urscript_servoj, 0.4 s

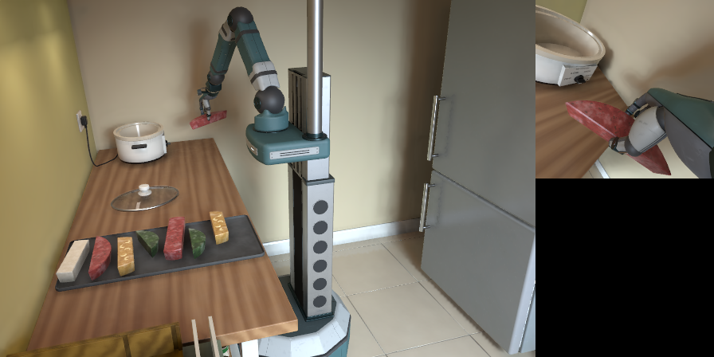R joints 71 27 112 4 2, 257 -525 191, 2 1 -100, 30 -95 0, 26, tips 16 21 124, 16 80 125, 6 45 63. Torso joints 726. Base. Camera 437 1579 711, -20 -90 -38, -97 24 -4
servoj([1.2403, 0.4718, 1.9618, 0.0631, 0.0275])
rq_move(186)
set_thumb([0.016, 0.021, 0.124])
set_index([0.016, 0.080, 0.125])
set_middle([0.006, 0.045, 0.063])
set_torso([0.726])
set_base([0.000, 0.000, 0.0000])

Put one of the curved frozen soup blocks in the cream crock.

servoj([1.1534, 0.5004, 1.8356, 0.1541, -0.1117])
rq_move(226)
set_thumb([0.018, 0.048, 0.117])
set_index([0.018, 0.054, 0.120])
set_base([0.000, 0.000, 0.0007])
